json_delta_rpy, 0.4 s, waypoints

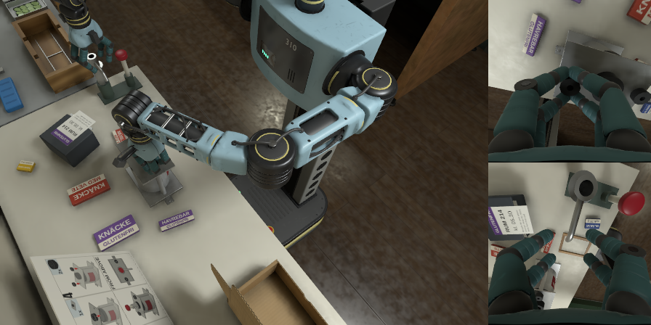R 475 -399 1075, 0 1 -100, -96 -28 0, 39, tips 18 -28 131, 19 28 131, -19 27 131, -19 -27 131. L 505 -23 1027, 0 0 -100, 28 -96 0, 0, tips 19 5 131, 19 -7 131, -19 -5 131, -19 8 131. Base. Camera 611 480 1839, -32 -39 -86, -81 59 3

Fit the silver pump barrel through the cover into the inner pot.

{"right": {"position": {"x": -2.6, "y": -53.6, "z": 1.6}, "rotation": {"roll": -0.5, "pitch": -0.1, "yaw": -16.4}, "thumb": {"thumb_x": -0.2, "thumb_y": -0.1, "thumb_z": -0.1}, "index": {"index_x": 0.0, "index_y": -0.4, "index_z": -0.3}, "middle": {"middle_x": 0.0, "middle_y": 0.4, "middle_z": 0.1}, "ring": {"ring_x": 0.0, "ring_y": 0.1, "ring_z": 0.1}}, "left": {"position": {"x": 0.1, "y": 0.2, "z": -0.1}, "rotation": {"roll": 0.0, "pitch": 0.0, "yaw": -0.1}, "thumb": {"thumb_x": -0.3, "thumb_y": -3.8, "thumb_z": -1.7}, "index": {"index_x": 0.0, "index_y": 7.0, "index_z": -2.8}, "middle": {"middle_x": 0.0, "middle_y": 4.8, "middle_z": -2.2}, "ring": {"ring_x": 0.0, "ring_y": -4.8, "ring_z": -1.9}}}
